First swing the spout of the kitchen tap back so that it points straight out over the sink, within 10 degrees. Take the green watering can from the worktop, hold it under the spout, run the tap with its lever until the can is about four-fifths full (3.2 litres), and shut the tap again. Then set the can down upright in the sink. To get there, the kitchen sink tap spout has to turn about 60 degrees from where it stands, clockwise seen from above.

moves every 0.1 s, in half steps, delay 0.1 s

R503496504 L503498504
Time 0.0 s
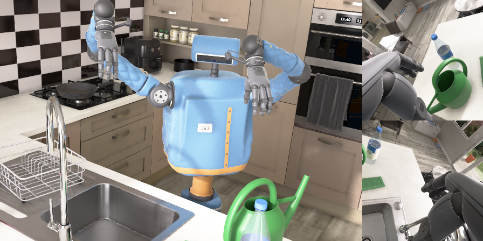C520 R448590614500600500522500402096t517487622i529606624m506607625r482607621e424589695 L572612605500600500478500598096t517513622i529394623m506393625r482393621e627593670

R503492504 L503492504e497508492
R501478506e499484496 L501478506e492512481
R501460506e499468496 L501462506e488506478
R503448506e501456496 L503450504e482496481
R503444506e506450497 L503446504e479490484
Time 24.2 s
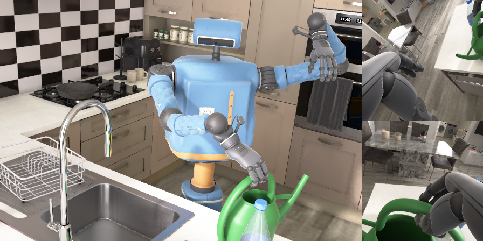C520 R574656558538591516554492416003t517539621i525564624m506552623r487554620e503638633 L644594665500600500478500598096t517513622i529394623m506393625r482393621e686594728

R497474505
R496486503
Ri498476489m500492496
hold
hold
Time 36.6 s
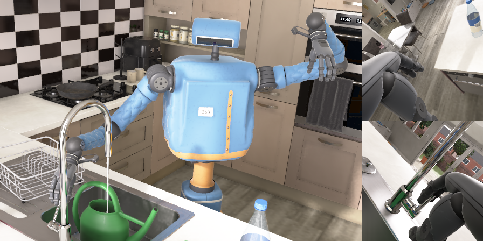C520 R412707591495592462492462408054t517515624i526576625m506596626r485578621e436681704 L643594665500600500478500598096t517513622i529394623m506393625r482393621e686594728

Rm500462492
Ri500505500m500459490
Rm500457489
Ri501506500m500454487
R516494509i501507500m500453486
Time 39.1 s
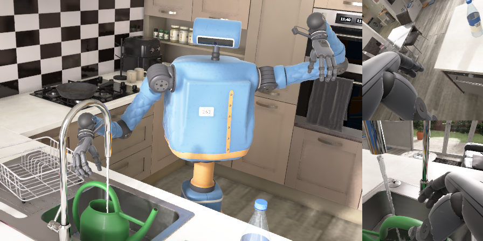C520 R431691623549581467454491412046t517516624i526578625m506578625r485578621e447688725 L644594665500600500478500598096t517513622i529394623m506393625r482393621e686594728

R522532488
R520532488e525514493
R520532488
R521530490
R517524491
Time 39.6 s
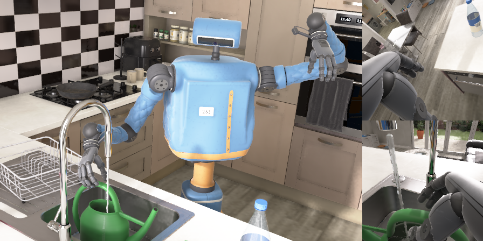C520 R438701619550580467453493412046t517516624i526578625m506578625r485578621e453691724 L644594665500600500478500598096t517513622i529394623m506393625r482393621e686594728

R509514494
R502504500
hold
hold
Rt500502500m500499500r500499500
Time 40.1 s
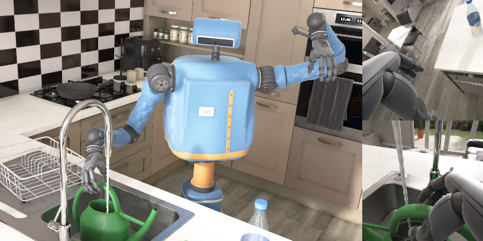C520 R441705618550580467453493412046t517516624i526578625m506578625r485578621e456692724 L644594665500600500478500598096t517513622i529394623m506393625r482393621e686594728

Rt500506500i500495500m500495500r500495500
hold
Rt500505500i500495500m500495500r500495500
Rt500504500i500495500m500495500r500495500
Rt500504500i500495500m500495500r500495500
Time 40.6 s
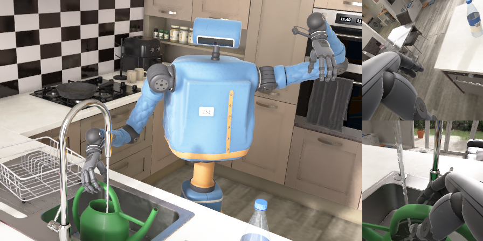C520 R441705618550580467453493412036t517521624i526574625m506573625r485574621e456692724 L644594665500600500478500598096t517513622i529394623m506393625r482393621e686594728

Rt500504500i500495500m500495500r500495500
Rt500505500i500495500m500495500r500495500
Rt500505500i500495500m500495500r500495500
Rt500505500i500501500m500495500r500495500
Rt500505500i500501500m500495500r500495500
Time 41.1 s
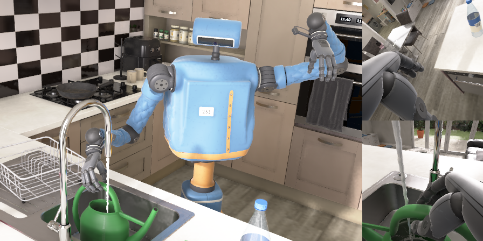C520 R441705618550580467453493412025t517526624i525568625m506566625r486567621e456692724 L644594665500600500478500598096t517513622i529394623m506393625r482393621e686594728

Rt500505500m500495500r500495500
Rt500505500m500495500r500495500
Rt500500499m500495500r500495500
Rm500494500r500495500
Rt500499499m500494499r500495500
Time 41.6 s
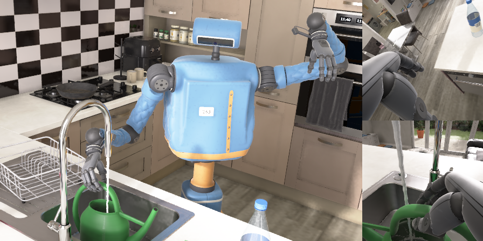C520 R441705618550580467453493412017t517531624i526569625m506559625r486559621e456692724 L644594665500600500478500598096t517513622i529394623m506393625r482393621e686594728

Rm500493499r500495500
R500498502t501508498i500494499m500497498r500501500
Rt502519495i499489497m500495497
Rt502521494i499489497
Rt502520493i499489497m500494497
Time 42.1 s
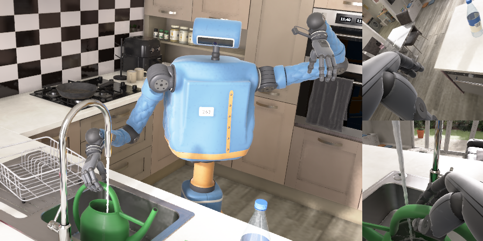C520 R441705618550580467453493412013t516531623i525567625m506555625r487555621e456692724 L644594665500600500478500598096t517513622i529394623m506393625r482393621e686594728

Rt503523491i499486495m500493496
Rt504526490i499483495m500492496
hold
Rm500491496r500499500
Rt505525489i499482494
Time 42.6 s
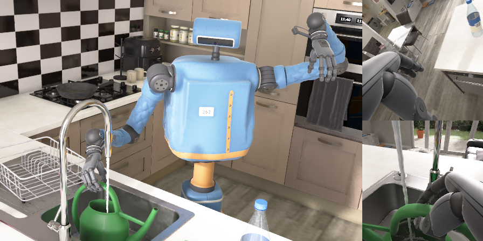C520 R441706618550580467453493412010t515534623i525567625m506555624r487557621e456692724 L644594665500600500478500598096t517513622i529394623m506393625r482393621e686594728

hold
hold
R498492502
hold
hold
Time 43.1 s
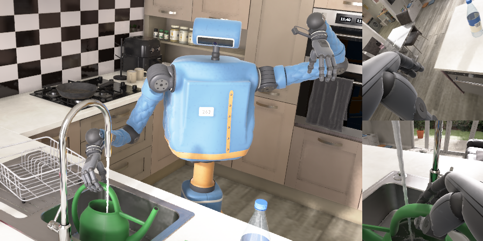C520 R441706618550580467453493412010t515534622i525567625m506555624r487556621e456692724 L644594665500600500478500598096t517513622i529394623m506393625r482393621e686594728

R501482504t507531486i498479492m500489495r500495498
R501470504t508534483i498476491m500488494r500494497
R498462502t508536482m500487494
R498458502t508537481i498475490r500497499
R499460504i498474490r500500501
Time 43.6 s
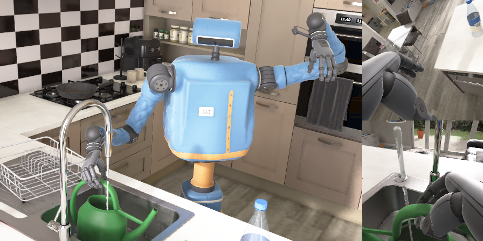C520 R441702618550580467453493412008t515535622i525567625m506553624r487552619e454692723 L644594665500600500478500598096t517513622i529394623m506393625r482393621e686594728

R499466504
R500480502
hold
hold
R499492504t510536481
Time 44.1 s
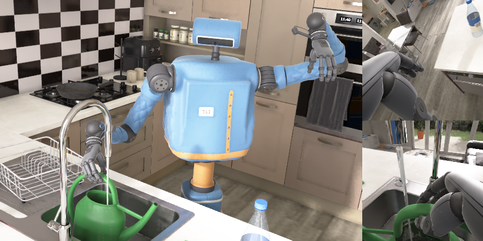C520 R441696618550580467453493412008t514536622i525567625m506553624r487553620e452691722 L644594665500600500478500598096t517513622i529394623m506393625r482393621e686594728

hold
R502492502
R508492497
R511492494
R509492494
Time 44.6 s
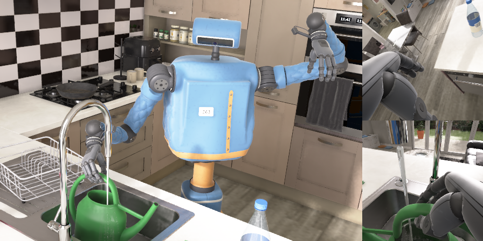C520 R441696617550580467453493412008t515536622i525567625m506553623r487552620e452691722 L644594665500600500478500598096t517513622i529394623m506393625r482393621e686594728

R506492497
R504490499t510535482i498474489m500491496
hold
hold
hold
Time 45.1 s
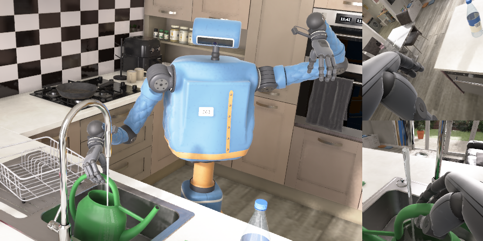C520 R443696616550580467453492412008t516536622i525567625m506553624r487552620e453691721 L644594665500600500478500598096t517513622i529394623m506393625r482393621e686594728

hold
hold
hold
hold
hold
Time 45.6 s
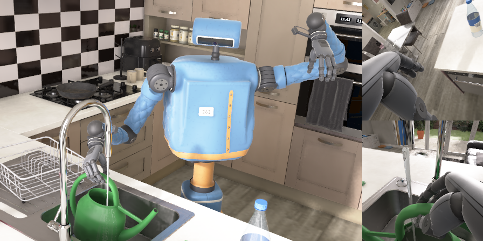C520 R443696616550580467453493412007t517536622i525567625m506552623r487552620e453691721 L644594665500600500478500598096t517513622i529394623m506393625r482393621e686594728

hold
hold
hold
hold
Ri498473489m500493497
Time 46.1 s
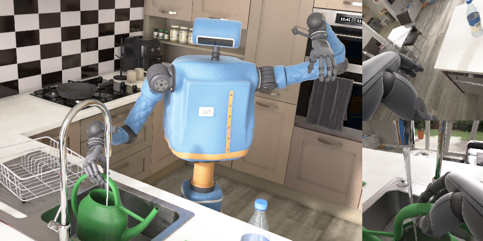C520 R443696616550580467453493412007t517536622i525567625m506552623r487552620e453691721 L644594665500600500478500598096t517513622i529394623m506393625r482393621e686594728

R500492502
hold
hold
hold
hold
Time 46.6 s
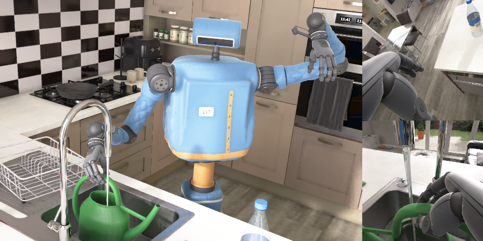C520 R443696616550580467453493412007t516536622i525567625m506552624r487552620e453692721 L644594665500600500478500598096t517513622i529394623m506393625r482393621e686594728

hold
hold
hold
hold
hold
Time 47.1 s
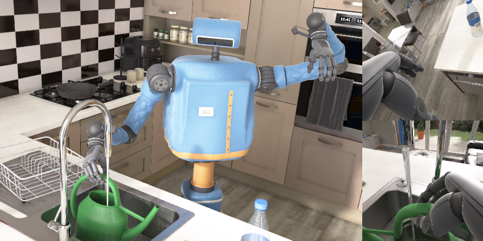C520 R443696616550580467453492412007t516536622i525567625m506552624r487552620e453691721 L644594665500600500478500598096t517513622i529394623m506393625r482393621e686594728

hold
hold
hold
hold
hold
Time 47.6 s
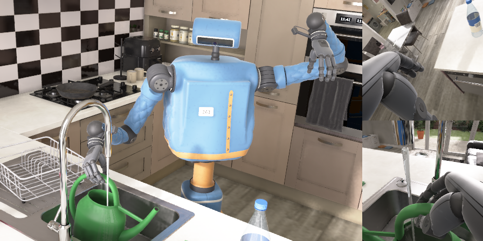C520 R443697616550580467453493412007t516536622i525567625m506552624r487552620e453691721 L644594665500600500478500598096t517513622i529394623m506393625r482393621e686594728

hold
hold
hold
hold
hold
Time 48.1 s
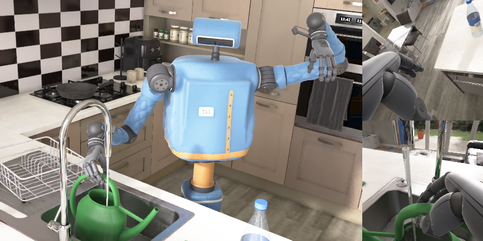C520 R443697616550580467453493412007t516536622i525567625m506552624r487552620e453691721 L644594665500600500478500598096t517513622i529394623m506393625r482393621e686594728

hold
hold
hold
hold
hold
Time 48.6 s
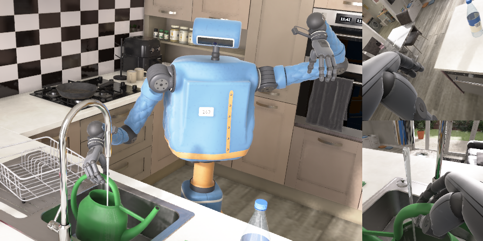C520 R443697616550580467453493412007t516536622i525567625m506552624r487552620e453692721 L644594665500600500478500598096t517513622i529394623m506393625r482393621e686594728

hold
hold
hold
hold
hold
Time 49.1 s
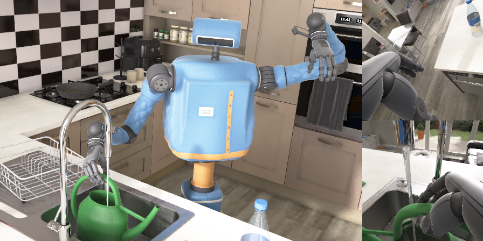C520 R443697616550580467453493412007t516536622i525567625m506552624r487552620e453692721 L644594665500600500478500598096t517513622i529394623m506393625r482393621e686594728

Rt510534482i498472488m500494497
hold
hold
hold
hold
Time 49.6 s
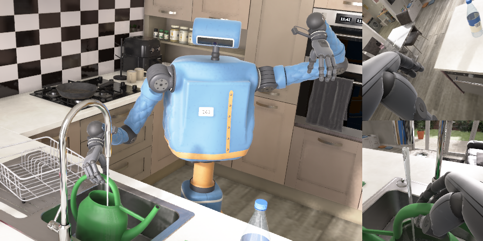C520 R443697616550580467453492412007t516536622i525567625m506552624r487552620e453691721 L644594665500600500478500598096t517513622i529394623m506393625r482393621e686594728

hold
hold
hold
hold
hold
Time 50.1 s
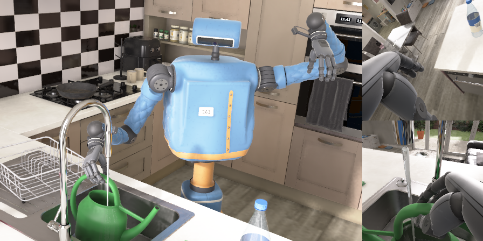C520 R443697616550580467453492412007t516536622i525567625m506552624r487552620e453691721 L644594665500600500478500598096t517513622i529394623m506393625r482393621e686594728

hold
hold
hold
hold
hold
